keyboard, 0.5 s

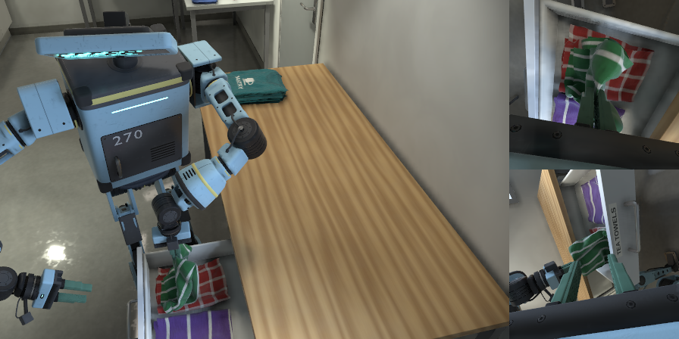R -473 1020 683, 84 50 20, -49 86 -12, 41. L -246 1061 852, 2 100 0, 98 -2 21, 4. Base. Camera 1893, 0 64 77, 100 0 0

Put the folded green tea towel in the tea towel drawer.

L> d41 f43 w9 z2
